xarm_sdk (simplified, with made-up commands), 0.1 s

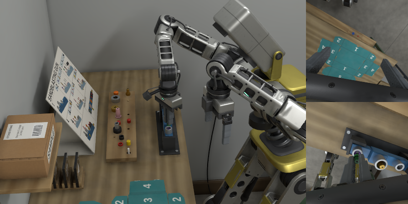R 360 -123 128, 0 0 -100, 28 -96 0, 10. L 350 270 355, 0 0 -100, 0 100 0, 110. Camera 891 1368 1244, -25 -80 -55, -95 32 -3
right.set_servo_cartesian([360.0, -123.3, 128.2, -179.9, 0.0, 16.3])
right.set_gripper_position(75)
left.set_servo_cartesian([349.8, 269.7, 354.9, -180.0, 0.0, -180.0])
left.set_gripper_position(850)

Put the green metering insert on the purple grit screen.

right.set_servo_cartesian([360.6, -124.1, 123.7, -179.9, 0.0, 16.3])
right.set_gripper_position(54)
left.set_servo_cartesian([349.8, 269.4, 354.8, -180.0, 0.0, -180.0])
